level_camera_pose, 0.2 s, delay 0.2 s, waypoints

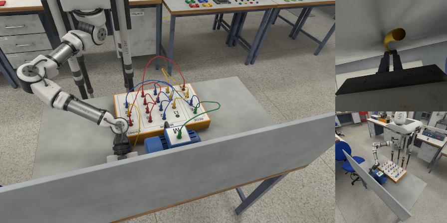R -116 731 280, 16 54 -82, 98 -1 19, 11. Base. Camera 746, 4 74 67, 100 -5 0
R471683320516554418598499519011 B500500500

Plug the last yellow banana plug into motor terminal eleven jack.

R470669323516555418598500519000
